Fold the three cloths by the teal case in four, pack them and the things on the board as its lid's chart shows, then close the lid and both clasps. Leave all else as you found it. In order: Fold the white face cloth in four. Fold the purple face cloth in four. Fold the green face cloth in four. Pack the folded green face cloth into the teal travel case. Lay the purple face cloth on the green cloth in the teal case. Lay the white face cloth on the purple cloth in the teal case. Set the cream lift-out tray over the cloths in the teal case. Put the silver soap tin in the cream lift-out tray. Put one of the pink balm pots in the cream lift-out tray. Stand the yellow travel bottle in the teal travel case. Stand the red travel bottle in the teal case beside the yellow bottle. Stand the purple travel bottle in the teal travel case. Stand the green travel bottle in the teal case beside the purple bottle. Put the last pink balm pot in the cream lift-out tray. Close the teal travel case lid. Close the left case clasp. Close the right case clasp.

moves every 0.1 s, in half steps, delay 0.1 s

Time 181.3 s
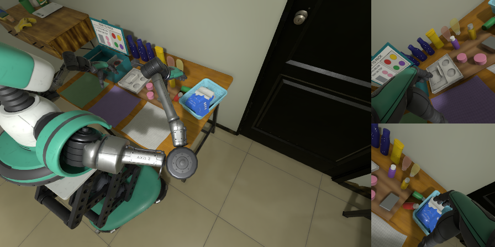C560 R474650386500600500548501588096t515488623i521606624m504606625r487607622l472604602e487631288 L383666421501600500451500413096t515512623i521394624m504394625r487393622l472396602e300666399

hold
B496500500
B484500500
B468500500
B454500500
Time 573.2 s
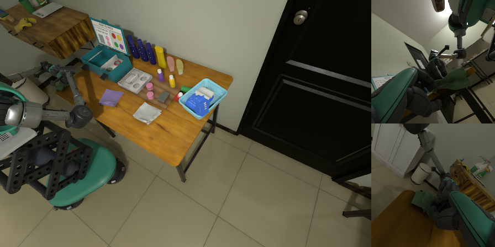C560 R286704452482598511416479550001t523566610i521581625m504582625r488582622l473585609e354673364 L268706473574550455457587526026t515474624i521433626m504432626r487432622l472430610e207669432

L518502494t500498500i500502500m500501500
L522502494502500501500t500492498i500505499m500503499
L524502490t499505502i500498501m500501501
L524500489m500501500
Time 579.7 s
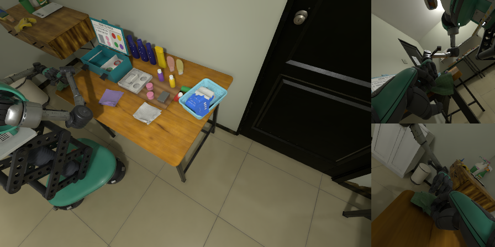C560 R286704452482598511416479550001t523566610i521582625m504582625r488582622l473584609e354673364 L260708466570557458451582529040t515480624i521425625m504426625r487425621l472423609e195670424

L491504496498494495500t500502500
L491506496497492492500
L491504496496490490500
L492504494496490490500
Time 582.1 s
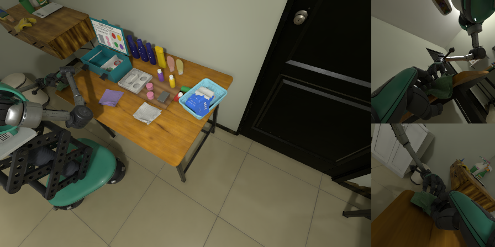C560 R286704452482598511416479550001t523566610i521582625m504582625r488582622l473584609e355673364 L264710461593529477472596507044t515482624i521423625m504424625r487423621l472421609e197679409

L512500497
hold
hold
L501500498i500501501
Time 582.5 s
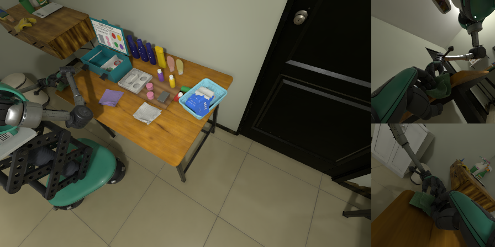C560 R286704452482598511416479550001t523566610i521581625m504582625r488582622l473584609e355673364 L268710460593529477472596507044t515482624i521423625m504424625r487423621l472421609e198679408

L501498498t500497500i500502500m500503500r500503500l500503500
Lt500495500i500505500m500505500r500505500l500505500
L500496500t500495500i500506500l500505500
Lt500496500m500505500r500505500l500505500
L500496500t500496500i500505500m500505500r500505500l500505500
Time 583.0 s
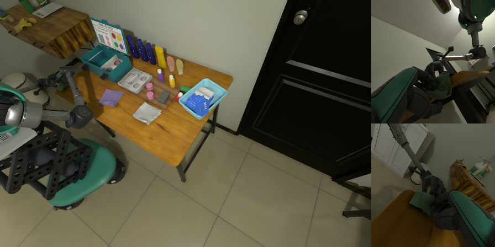C560 R286704452482598511416479550001t523566610i521581625m504582625r488582622l473584609e355673364 L268709460593529477472596507036t515478624i521427625m504428625r487427621l472426609e198679407

L501496498t500496500i500506500m500505500l500505500
L501496498t500496500i500506500m500505500r500505500l501505500
L500496500t500496500i500505500m500505500r500504500l501505500
L500496500t500496500i500506500m500505500r500505500l500505500
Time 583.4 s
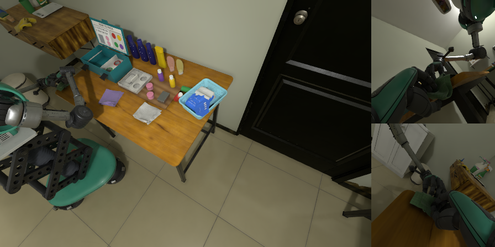C560 R286704452482598511416479550001t523566610i521581625m504582625r488582622l473584609e355673364 L268709460593529477472596507025t515474624i521434626m504434625r487433621l472432609e197679407

L502496501500498500500t500495500i500506500m500505500r500505500l500505500
L501496498t500495500i500506500m500505500r500505500l500505500
L501496498t500495500i500506500m500505500r500505500l500505500
L500494500t500495500i500506500m500505500r500505500l500505500
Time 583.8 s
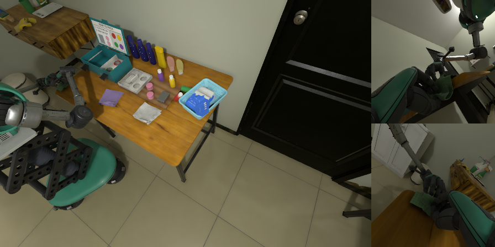C560 R286704452482598511416479550001t523566610i521582625m504582625r488582622l473584609e355673364 L268708460593529478472596507014t515469625i521440626m504440625r487439621l472438609e197679406

Lt499495500i500507500m500505500r500505500l500505500
L500496500t499495500i500507499m500505500r500505500l500505500
L501496498t500495500i500507498m500505500r500505500l500505500
L501496498t500494500m500506500r500505500l500505500
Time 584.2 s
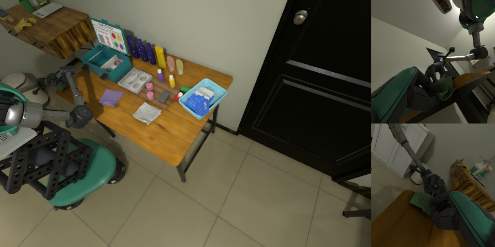C560 R286704452482598511416479550001t523566610i521582625m504582625r488582622l473584609e354673364 L268707460593529478472596507001t515463625i521448626m504446626r487445622l472444609e197679406

L500496500t500493500i500505499m500506500r500505500l500505500
L500496500t501489497i499505498m501503498r500505500
Lt503475490i498513495m501507496
Lt505463482i497520491m501511494
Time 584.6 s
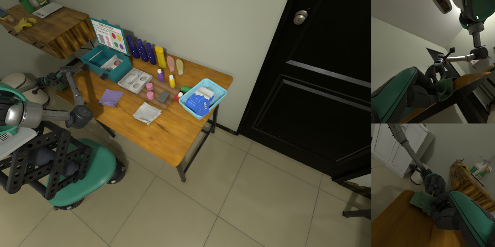C560 R286704452482598511416479550001t523566610i521582625m504582625r488582622l473584609e354673364 L268706460593529478472596507000t514463626i522448626m504449627r487451622l472450609e196679405

Lt505460479i497523489m501512493
hold
Lt506462480m502511494
hold
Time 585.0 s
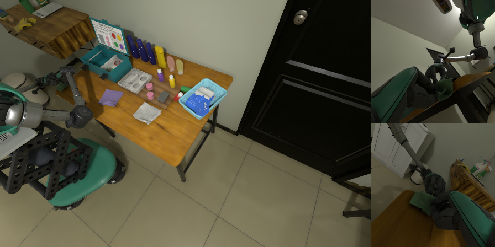C560 R286704452482598511416479550001t523566610i521582625m504582625r488582622l473584609e354673364 L268706460593529478472596507000t514461625i521448626m504449626r487453622l472451609e196679405

hold
R500502500
R500504500
hold
hold
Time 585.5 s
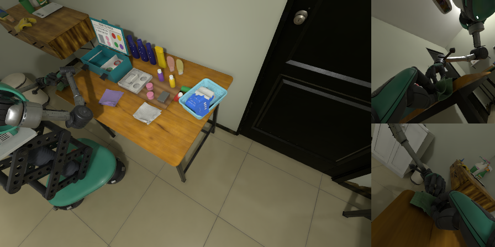C560 R286704452482598511416478550001t523566610i521582625m504582625r488582622l473584609e354674364 L268706460593529478472596507000t514461625i521448626m505449626r487453622l472451609e196679405

R500504500
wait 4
R500504500 L501496503
L501492503
L498490504
R498506499 L497490503
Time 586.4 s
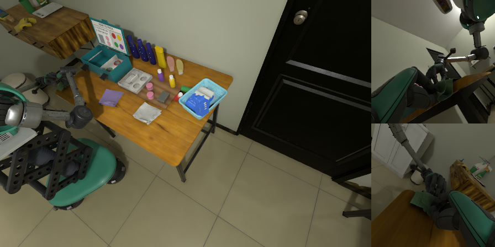C560 R286704452481598511416478550001t523566610i521582625m504582625r488582622l473584609e354674364 L268705460593529478472596507000t514461625i521448626m505449626r487453622l472451609e196679405

L498488504
R500504500 L498488504e491494505
R500504500 L498488506500502500500
L496488505
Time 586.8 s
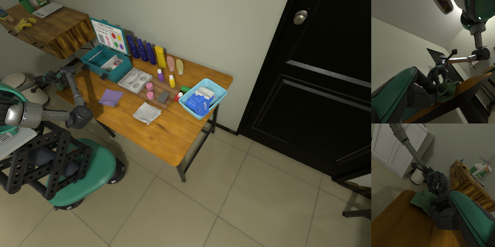C560 R286704452481598512416478550001t523566610i521582625m504582625r488582622l473584609e354674364 L268703461593529477472596507000t514461625i521448626m505449626r487453622l472451609e195678406

L498488504
R500506500 L497490503
L496490505502500501500
L496488505501502503500
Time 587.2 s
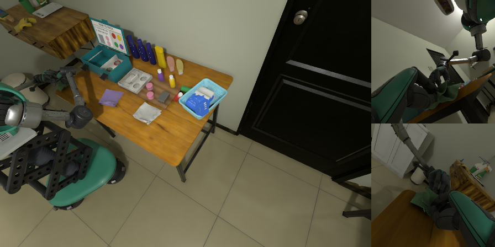C560 R286704452481598512416478550001t523566610i521582625m504582625r488582622l473584609e354673364 L267701462593530477471596508000t514461625i521448626m505449626r487453622l472451609e194677406

L498488506500502504500
L498488506500502504500
L496488505502502505500
L496488505502504505500
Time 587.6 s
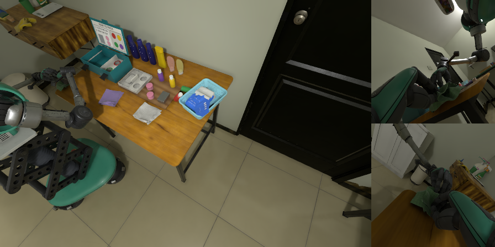C560 R286704453481598512416478550001t523566610i521582625m504582625r488582622l473584609e354673364 L266698462591532476469595508000t514461625i521448626m505449626r487453622l472451609e192677407

L496490505500504504500
L496488505500504504500
L494488504500502504500
L494490504501502503500
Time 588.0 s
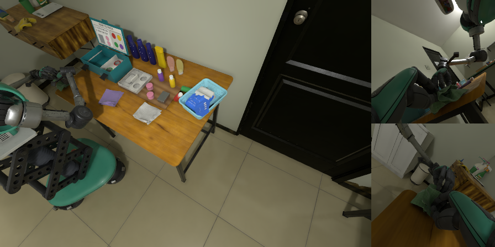C560 R286704453481598512416478550001t523566610i521582625m504582625r488582622l473584609e354673364 L265696463589536473466593510000t514461625i521448626m505449626r487453622l472451609e191675408

L497494503501502503500
L499496502
hold
hold
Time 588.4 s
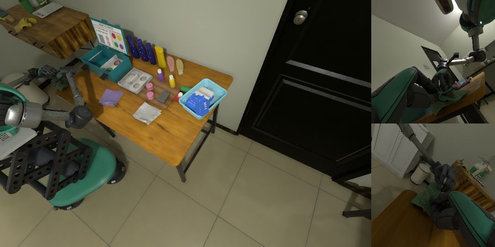C560 R286704453481598512416478550001t523566610i521582625m504582625r488582622l473584609e354673364 L265695463589538473464593511000t514461625i521448626m505449626r487453622l472451609e190674409

R503490497t494465513i500491500m500491500r500493500l500493500 L500488500501500503500
R507474494t493456514i500490500m500490500 L502474501500500504500
R515456491i500490500m500491500 L506456501501500507500
R523448488t497479503i500497500m500499500 L510446498502500510500e471482496
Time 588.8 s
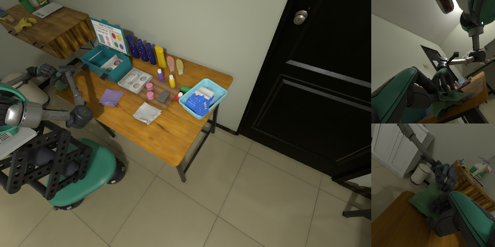C560 R287701452482598511416479550025t517533623i521573625m504573625r488576622l473578609e355673364 L265692464588539473462592511000t514461625i521448626m505449626r487453622l472451609e188674408

R534454482501502503500i500502500l500499500 L513442495504500510500e468480497
R544464478502504505500m500502500 L518442494502500510500e474480500
R555472473503504508500 L519446495503498508500e478482500
R563474475504502506500m500501500 L522448494503496508500
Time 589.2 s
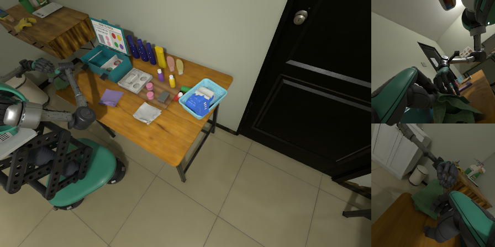C560 R295692448480597513418476551039t515520624i521574625m504574625r488575622l473577609e361671360 L268680463585547474455588513000t514461625i521448626m505449626r487453622l472451609e183670408

R566478472504502506500 L525452491503494508500
R569478471503502508500 L530452491501494507500
R572482470503504508500 L533454490501494507500
R571482471504504506500 L536454487502494510500
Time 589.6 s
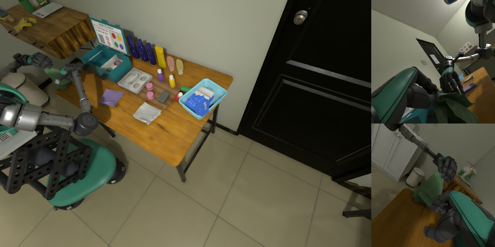C560 R308687442475595516420470552040t515520624i521574625m504575625r488575622l473577609e368669350 L273670461583552478450585513000t514461625i521448626m505449626r487453622l472451609e179667408

R566482472504504506500 L539456486502494510500
R564482471506506507500 L540456487503496508500e488482519
R564484473506508507500 L540456487501494507500
R566486473506508507500 L540456487501494507500
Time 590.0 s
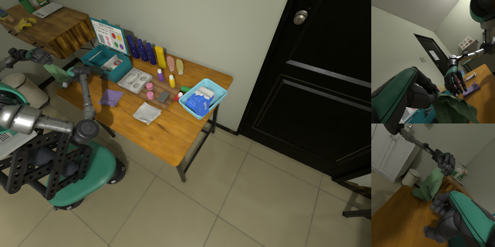C560 R322683436471593521424464554040t515520624i521574625m504575625r488575622l473577609e374666338 L281661459579558482444582513000t514461625i521448626m505449626r487453622l472451609e177664411

R564484473505508509500 L538454488503494508500
R564484473505510509500 L535454489503492508500
R565486475504510506500 L535452489502490510500
R565488475504508506500 L535452489502488512500e484450539
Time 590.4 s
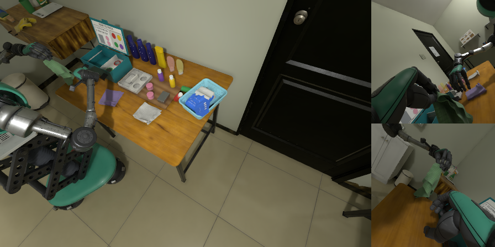C560 R337680430467590528430457558040t515520624i521574625m504575625r488575622l473577609e378661324 L290651456576564487437577510000t514461625i521448626m505449626r487453622l472451609e175658418

R566490473506508507500 L534452491502488512500e483440545
R563490475506508507500 L532454492502488510500
R552492479504508506500 L527462492501490509500
R539494486503506503500 L519470495499492506500
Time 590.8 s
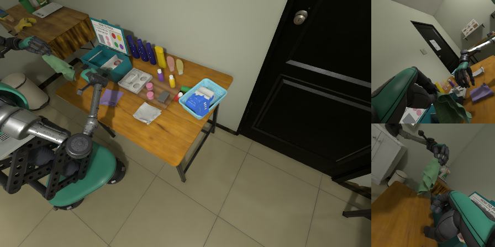C560 R349678426465588533435452559040t515520624i521574625m504575625r488575622l473577609e378659317 L296643455572569493431572507000t514461625i521448626m505449627r487453622l472451609e172648425

R520498493 L510484498501496503500
hold
R500500500
hold
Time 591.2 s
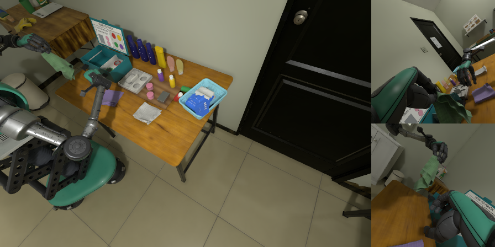C560 R353677425465587534437451560040t515520624i521574625m504575625r488575622l473577609e378658314 L298640454570571495429570505000t514461625i521448626m505449627r487453622l472451609e172643429

hold
hold
hold
hold
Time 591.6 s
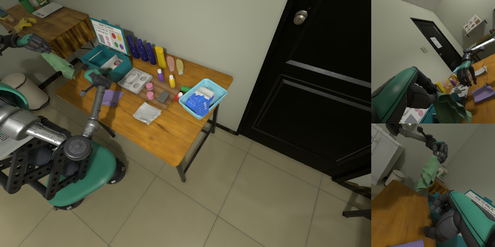C560 R353677425465587534437451560040t515520624i521574625m504575625r488575622l473577609e378658314 L298640454570571495429571505000t514461625i521448626m505449627r487453622l472451609e172643429

hold
hold
hold
hold
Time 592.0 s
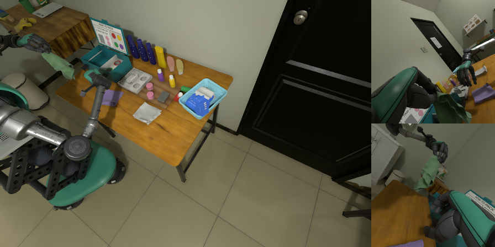C560 R353677425465587534437451560040t515520624i521574625m504575625r488575622l473577609e378658314 L298640454570571495429571505000t514461625i521448626m505449627r487453622l472451609e172643429

hold
hold
hold
hold
hold
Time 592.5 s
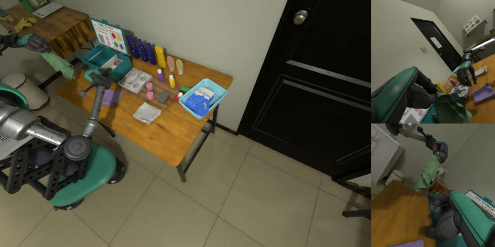C560 R353677425465587534437451560040t515520624i521574625m504575625r488575622l473577609e378658314 L298640454570571495429571505000t514461625i521448626m505449627r487453622l472451609e172643429

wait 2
R501498498 L496500500501504503500
R503498497 L491500501500510504500
R507498494 L488498502502516505500
R509498493498502499500 L486498503503520508500
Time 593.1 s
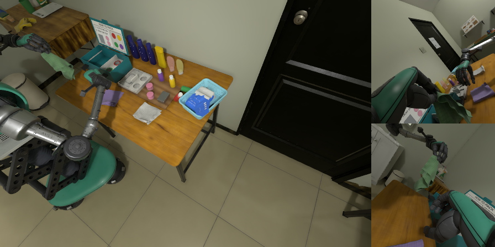C560 R353677424465587534437451560040t515520624i521574625m504575625r488575622l473577609e378658314 L296640454569572492428569509000t514461625i521448626m505449627r487453622l472451609e173644429

R509496493 L484498502502522510500
R509496493 L485498500502524510500
R509498493 L485500500502524510500
R509498493 L484500502504522510500
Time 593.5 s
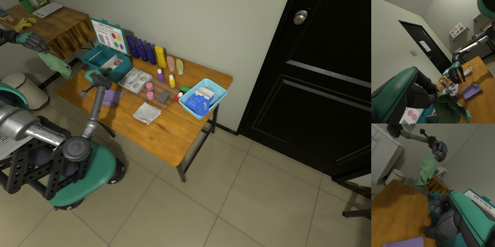C560 R355677423465587534437452561040t515520624i521574625m504575625r488575622l473577609e378657313 L294640454563576485427565520000t514461625i521448626m505449627r487453622l472451609e176645432

R511498494498502499500 L485500500504522510500
R510496491 L487500501502522510500
R509496493 L487500501502524510500
R509498493 L487500501503524508500
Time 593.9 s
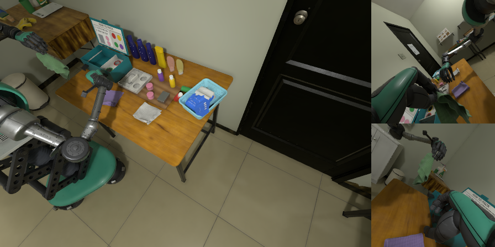C560 R357676422466588533438452562040t515520624i521574625m504575625r488575622l473577609e379656311 L290641454555581477427559534000t514461625i521448626m505449627r487453622l472451609e181646436

R509498493 L487500499505522509500
R509498493498502499500 L487502499504522510500
R509496493 L488500497504522510500e525492524
R509496493 L490502498504522510500e524492521
